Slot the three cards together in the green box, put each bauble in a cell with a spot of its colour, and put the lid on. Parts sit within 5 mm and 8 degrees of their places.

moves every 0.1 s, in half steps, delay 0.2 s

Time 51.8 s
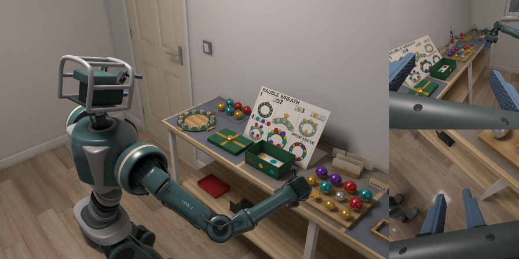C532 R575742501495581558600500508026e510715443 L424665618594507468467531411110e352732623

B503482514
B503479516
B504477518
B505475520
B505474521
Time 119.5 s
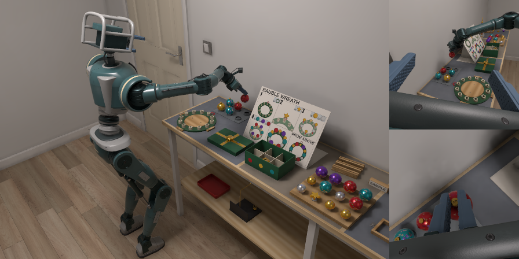C532 R562730709568572514521500402012e501678631 L409665770592507461461531413110e337732779

R455498396500506502500e485494397
R455498396e477492398
R459498394500506500500
R464500391500506500500
R474500390498506500500
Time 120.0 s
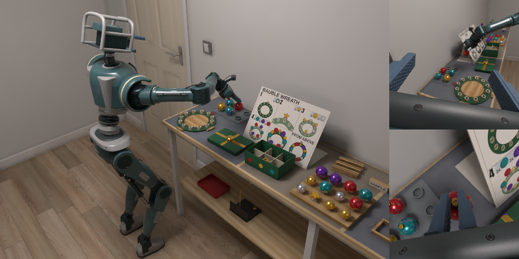C532 R550729682569572512516501401012e496676603 L409665770592507461461531413110e337732779

R482498389498506502500
R494496388500506502500
R506496389500506500500
R521498391500506500500
R533498394500506500500
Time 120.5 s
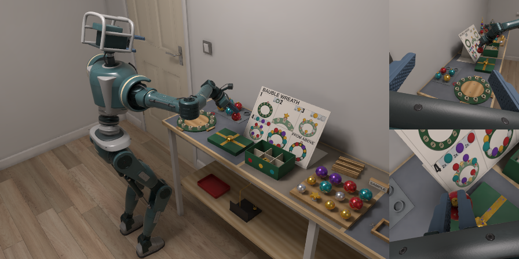C532 R547728653569572508511500401012e482681579 L409665770592507461461531413110e337732780

R546498399500506500500
R556496404498506500500
R565498409498506500500
R572498416500506500500
R578496419
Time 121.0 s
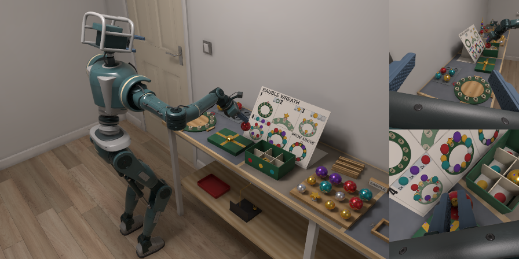C532 R559727626569572504506500400012e470684568 L409665770592507461461531413110e337732779

R582496423500504500500
R583498425500506500500
R583498427500506498500
R583496427500504498500
R583500427498504500500e542488540
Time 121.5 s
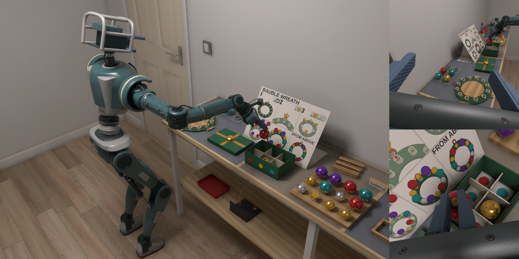C532 R580727605569572501501500400012e474683572 L409665770592507461461531413110e337732780

R577514434500504500500e545488548 Le502500496
R565532445500504500500e546496554
R541544466e532508541
R515546488e516510518
R502530498e505506506
